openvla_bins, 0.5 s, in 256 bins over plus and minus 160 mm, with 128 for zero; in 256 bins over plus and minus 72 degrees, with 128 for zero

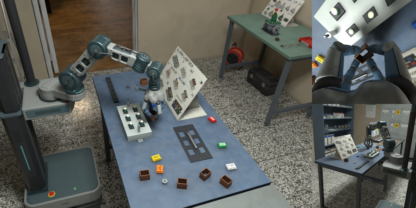R -12 47 1492, -2 80 60, 89 -25 37, 31, tips 0 -25 156, 29 0 158, 0 25 155, -30 0 158. Base. Camera 1045, 3 -80 -60

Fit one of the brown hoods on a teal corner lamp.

84 136 119 128 138 136 45 128 128 128 128 128 128 128 128 128 128 128 128 128 128 128
